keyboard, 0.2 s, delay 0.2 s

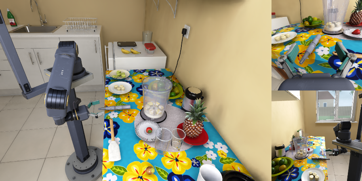R -179 572 695, 89 -3 45, 45 4 -89, 96. Camera 640, 2 55 84, 100 -3 0

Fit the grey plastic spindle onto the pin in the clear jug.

> a20 f2 w9 k2 e6 j6
